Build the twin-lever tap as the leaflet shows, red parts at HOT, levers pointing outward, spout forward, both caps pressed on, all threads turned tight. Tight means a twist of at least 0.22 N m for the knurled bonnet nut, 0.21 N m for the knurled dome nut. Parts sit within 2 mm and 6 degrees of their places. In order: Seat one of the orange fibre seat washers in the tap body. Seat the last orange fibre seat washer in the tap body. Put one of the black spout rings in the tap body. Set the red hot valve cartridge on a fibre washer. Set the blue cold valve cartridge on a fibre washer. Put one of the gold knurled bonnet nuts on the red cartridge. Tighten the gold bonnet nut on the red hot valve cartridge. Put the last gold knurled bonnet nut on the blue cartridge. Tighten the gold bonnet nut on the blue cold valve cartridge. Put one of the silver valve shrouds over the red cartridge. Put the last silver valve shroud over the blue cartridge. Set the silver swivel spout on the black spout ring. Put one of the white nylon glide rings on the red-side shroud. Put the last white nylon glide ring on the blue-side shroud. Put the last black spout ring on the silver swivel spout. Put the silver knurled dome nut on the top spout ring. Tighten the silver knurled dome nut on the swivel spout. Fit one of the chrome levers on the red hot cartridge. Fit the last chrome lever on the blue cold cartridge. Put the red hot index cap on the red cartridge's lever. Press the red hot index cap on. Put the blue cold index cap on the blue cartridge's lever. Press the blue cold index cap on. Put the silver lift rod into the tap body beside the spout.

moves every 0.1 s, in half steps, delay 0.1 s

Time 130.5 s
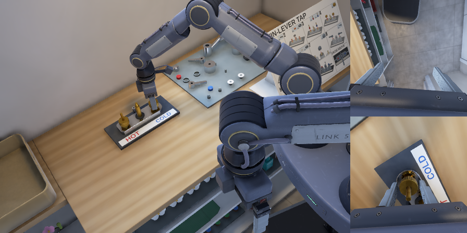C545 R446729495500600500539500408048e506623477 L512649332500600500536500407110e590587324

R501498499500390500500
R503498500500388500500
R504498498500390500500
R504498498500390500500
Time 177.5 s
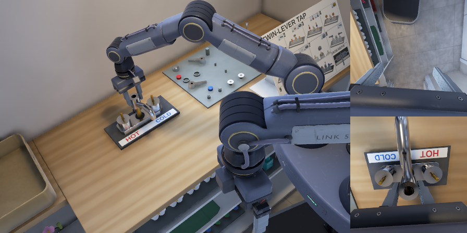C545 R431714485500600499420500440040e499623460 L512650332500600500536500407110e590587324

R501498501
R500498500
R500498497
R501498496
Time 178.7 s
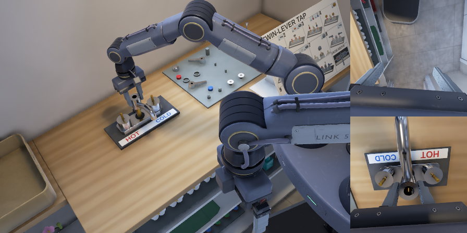C545 R432714484501600499420500440040e499623460 L512650332500600500536500407110e590587324

R499496501
R499498501
R501502501
hold
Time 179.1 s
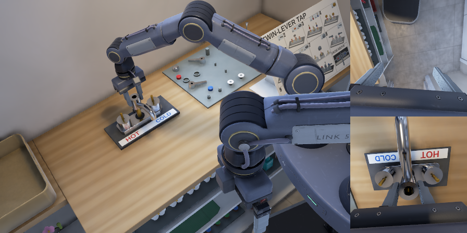C545 R432714484501600499420500440040e499624460 L512649332500600500536500407110e590587324

hold
hold
R501508501
R501520501
R501528501
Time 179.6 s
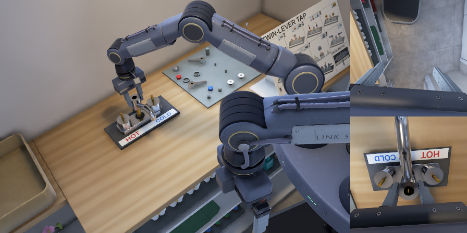C545 R432716484500600499420500440040e498625460 L512649332500600500536500407110e590587324

R501530501
R501530501
R501532501
R501524501
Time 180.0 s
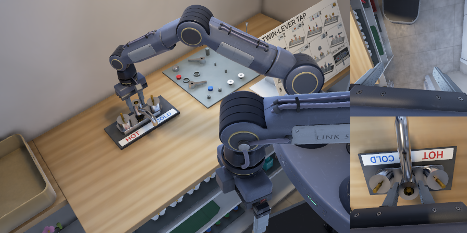C545 R432724484500600499420500440040e496628461 L512650332500600500536500407110e590587324

R501518501
hold
R501502501
hold
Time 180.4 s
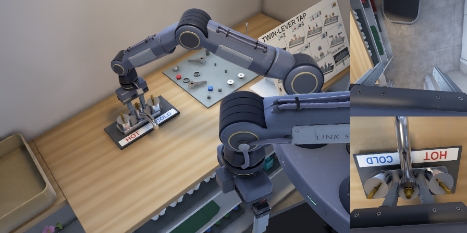C545 R432727484501600499420500440040e496630461 L512649332500600500536500407110e590587324

hold
R501500501501500501510
R501500501501500501508
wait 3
R501500499
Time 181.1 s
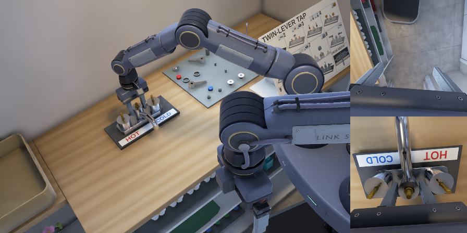C545 R431727485500600499420500440049e496630461 L512650332500600500536500407110e590587324

R501490499
R501474499
R501452499
R504434498
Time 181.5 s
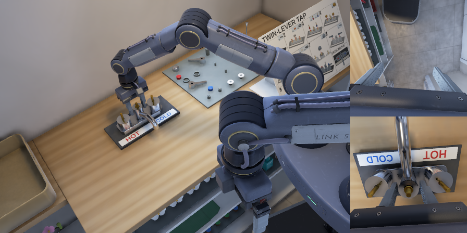C545 R431722485500600500420500440048e497627461 L512649332500600500536500407110e590587324

R518428498500500500492
R548436496500502500500
R576454501500504500500
R594476509500504500500
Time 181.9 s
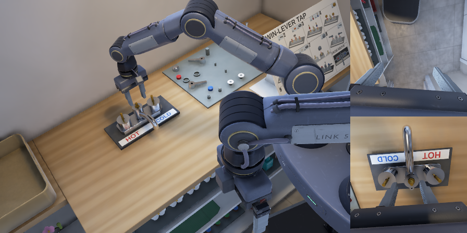C545 R440710484500600500419500441040e505614460 L512650332500600500536500407110e590587324

R602496517500504500500
R603506525500504500500
R601508530500506500500
R597510534
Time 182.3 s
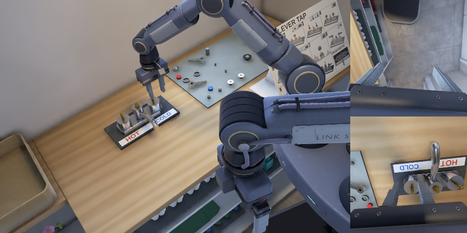C545 R459710489499600500418499443040e518603463 L512649332500600500536500407110e590587324

R597512537500504497500
R596514541500504497500
R595516542500506500500
R593516544
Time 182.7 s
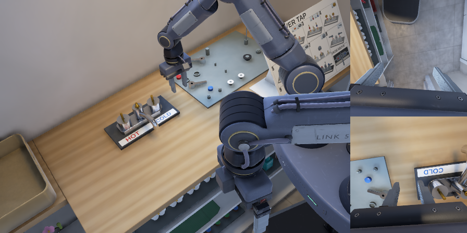C545 R482714498500600500415500447040e527598468 L512650332500600500536500407110e590587324

R589518545500504500500
R589520548501506499500
R589522548
R586522548500504500500
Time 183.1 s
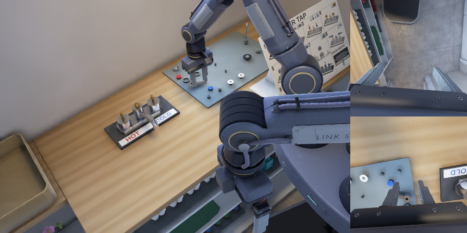C545 R501718508500600500414500449040e533597473 L512649332500600500536500407110e590587324

R585524550500504500500
R584526551500504500500
R576528547500504500500
R563528541500504500500
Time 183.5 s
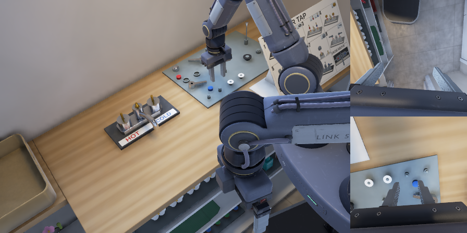C545 R518724519500600499412499452040e535600481 L512649332500600500536500407110e590587324

R549526533
R532526519501502499500
R517518511
R507508504
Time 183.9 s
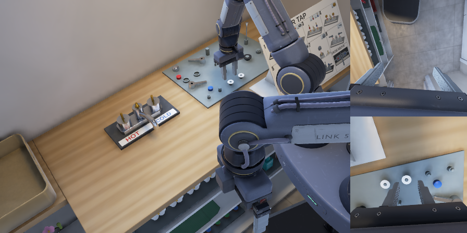C545 R525730524500600500412500453040e534604486 L512650332500600500536500407110e590587324

hold
hold
R501512499
R501526499
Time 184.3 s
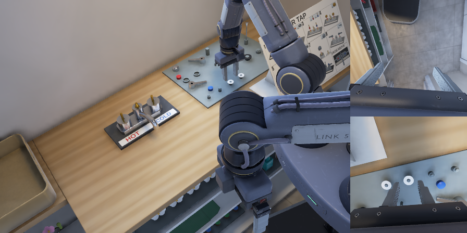C545 R525731525500600500412500453040e534605487 L512650332500600500536500407110e590587324

R503532500
R503528500500500503500
R503516500
hold
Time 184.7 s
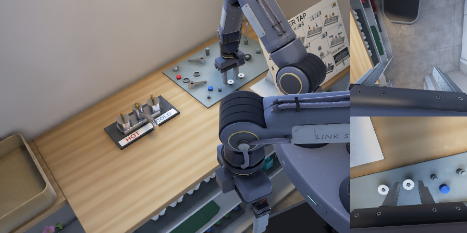C545 R525737525500600500412500453040e532608490 L512649332500600500536500407110e590587324

hold
R501498499500500500481
hold
hold
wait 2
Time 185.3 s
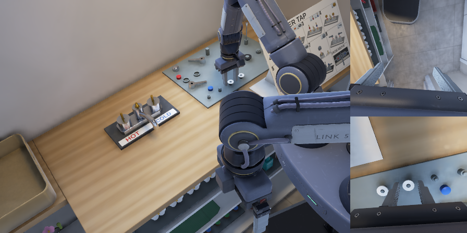C545 R525737525500600500412500453028e532608490 L512650332500600500536500407110e590587324

hold
hold
R504498498500500500495
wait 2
R501498499
R501496499
R501480499
R500462497
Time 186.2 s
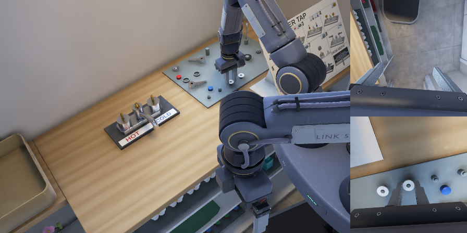C545 R525737525500600500412500453025e533607490 L512650332500600500536500407110e590587324

R488442492
R473432485500498500500
R447434475
R425444463500496500500
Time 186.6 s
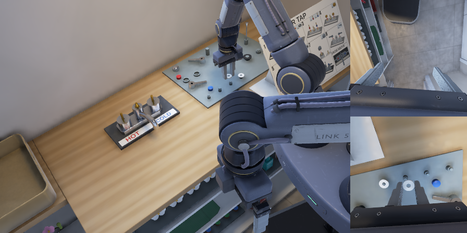C545 R519723522500600500412500452025e536600481 L512649332500600500536500407110e590587324

R412454456500496500500
R408464455500496500500
R408472455500496500500
R407478453
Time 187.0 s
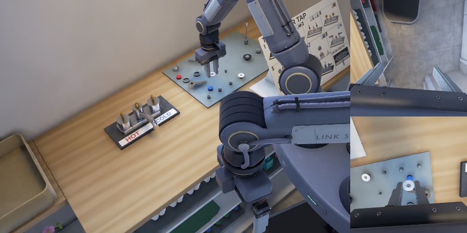C545 R501716513500600500413500450025e533597474 L512650332500600500536500407110e590587324

R407482453499496501500
R404482453
R402484452500496500500
R402488452500496500500
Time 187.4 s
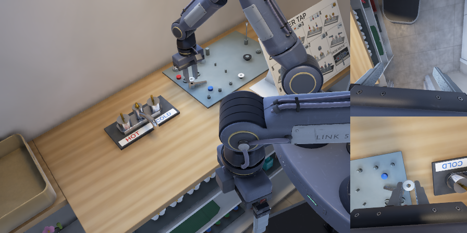C545 R480712504500600500415500448025e525600469 L512649332500600500536500407110e590587324

R402490452501496501500
R404492453500496503500
R404492453499496501500
R404494453500496500500
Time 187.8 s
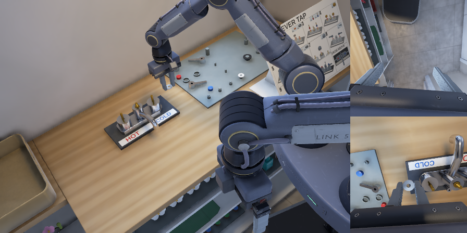C545 R456710492500600500416500445025e514606464 L512649332500600500536500407110e590587324

R402496452501496501500
R402500452501496501500
R404502453499496501500
R408506455499496501500
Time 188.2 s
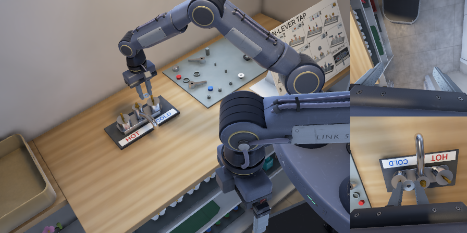C545 R437710483501600500418501443025e502618459 L512650332500600500536500407110e590587324

R415512459
R430516467501498501500
R451520476
R474520487500498503500
